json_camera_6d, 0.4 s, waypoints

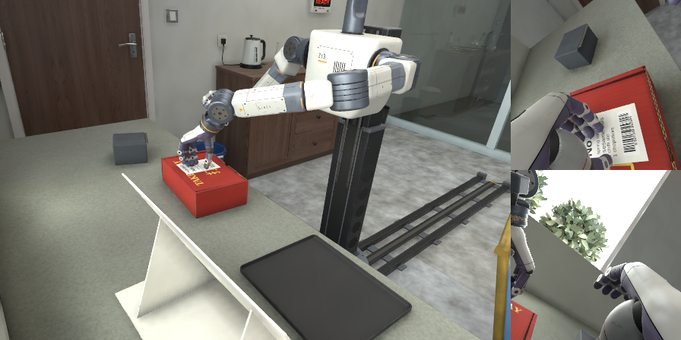R -139 -187 1225, -74 65 -17, -42 -64 -64, 80, tips 15 -1 124, 21 94 126, 3 94 125, -13 95 122, -28 95 107. L -167 -22 1095, -2 91 42, 83 25 -50, 30, tips 15 -24 124, 21 -70 126, 4 -70 125, -12 -70 122, -27 -72 109. Base. Camera 1366, 6 -90 -44
{"right": {"position": [-0.139, -0.187, 1.225], "rotation": [0.525, 0.403, -0.750, -0.422, -0.642, -0.640], "gripper": 0.080, "thumb": [0.015, -0.001, 0.124], "index": [0.021, 0.094, 0.126], "middle": [0.003, 0.094, 0.125], "ring": [-0.013, 0.095, 0.122], "little": [-0.028, 0.095, 0.107]}, "left": {"position": [-0.167, -0.022, 1.095], "rotation": [0.560, -0.335, 0.757, 0.828, 0.246, -0.504], "gripper": 0.030, "thumb": [0.015, -0.024, 0.124], "index": [0.021, -0.070, 0.126], "middle": [0.004, -0.070, 0.125], "ring": [-0.012, -0.070, 0.122], "little": [-0.027, -0.072, 0.109]}, "base": [0.000, 0.000, 0.000]}

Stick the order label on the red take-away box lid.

{"right": {"position": [-0.139, -0.187, 1.225], "rotation": [0.525, 0.403, -0.750, -0.422, -0.642, -0.640], "gripper": 0.080, "thumb": [0.015, 0.000, 0.124], "index": [0.021, 0.094, 0.126], "middle": [0.004, 0.094, 0.125], "ring": [-0.013, 0.095, 0.122], "little": [-0.028, 0.096, 0.106]}, "left": {"position": [-0.169, -0.012, 1.098], "rotation": [0.560, -0.333, 0.758, 0.828, 0.246, -0.504], "gripper": 0.030, "thumb": [0.015, -0.025, 0.125], "index": [0.021, -0.070, 0.126], "middle": [0.004, -0.069, 0.125], "ring": [-0.012, -0.070, 0.122], "little": [-0.027, -0.072, 0.109]}, "base": [0.000, 0.000, 0.000]}
